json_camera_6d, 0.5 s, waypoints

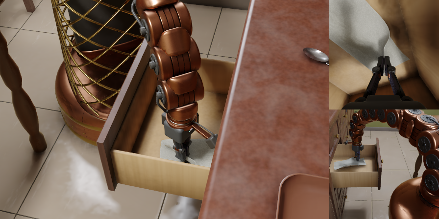R 44 107 1108, 5 67 74, -63 60 -50, 2. Camera 1419, -5 -68 -74
{"arm": {"position": [0.044, 0.107, 1.108], "rotation": [0.778, 0.438, -0.450, -0.626, 0.596, -0.503], "gripper": 0.002}}

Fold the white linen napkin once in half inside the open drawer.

{"arm": {"position": [0.043, 0.111, 1.109], "rotation": [0.778, 0.436, -0.453, -0.627, 0.593, -0.505], "gripper": 0.042}}
